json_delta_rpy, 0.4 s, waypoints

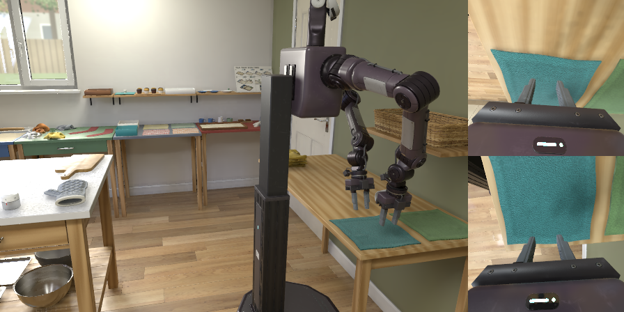R 236 -334 91, 0 15 -99, 100 -2 0, 42. L 242 -149 71, 0 -30 -95, 100 -1 0, 42. Base. Camera -589 -1359 676, 21 94 -27, 98 -22 0

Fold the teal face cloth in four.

{"right": {"position": {"x": 3.1, "y": -4.6, "z": -76.2}}, "left": {"position": {"x": 0.0, "y": -3.4, "z": -54.5}}, "base": {"forward": 0.0, "left": 0.1, "turn_left": 0.0}}
